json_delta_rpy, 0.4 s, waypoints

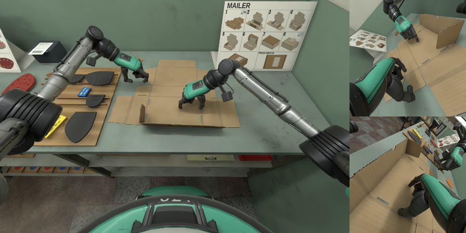R 475 -70 16, 2 0 -100, 0 100 0, 49, tips 14 3 124, 13 91 125, 6 44 73, -10 41 65, -21 39 58. L 589 170 54, -1 -9 -100, 5 99 -9, 28, tips 16 -18 107, 15 -79 112, 6 -44 74, -10 -40 66, -21 -39 59. Base. Head 0 50. Camera 120 1 479, 55 0 -83, 0 -100 0

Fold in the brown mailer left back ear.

{"right": {"position": {"x": -2.0, "y": -2.0, "z": -15.3}, "rotation": {"roll": 0.1, "pitch": 0.7, "yaw": 0.3}, "grip": 0.53, "thumb": {"thumb_x": 0.4, "thumb_y": -0.5, "thumb_z": 0.3}, "index": {"index_x": 2.0, "index_y": -0.3, "index_z": 0.5}, "middle": {"middle_x": 0.0, "middle_y": 0.0, "middle_z": 0.1}, "ring": {"ring_x": 0.0, "ring_y": 0.0, "ring_z": -0.2}, "little": {"little_x": 0.7, "little_y": 0.1, "little_z": -0.7}}, "left": {"position": {"x": 7.8, "y": 0.8, "z": -55.9}, "rotation": {"roll": -0.1, "pitch": -0.4, "yaw": -0.1}, "grip": 0.32, "thumb": {"thumb_x": 0.1, "thumb_y": 2.8, "thumb_z": -0.4}, "index": {"index_x": 0.4, "index_y": 0.5, "index_z": -5.0}, "middle": {"middle_x": 0.0, "middle_y": 0.0, "middle_z": 0.4}, "ring": {"ring_x": -0.1, "ring_y": -0.1, "ring_z": -0.4}, "little": {"little_x": -0.2, "little_y": 0.0, "little_z": -0.1}}, "head": {"pan": -0.1, "tilt": 0.0}}
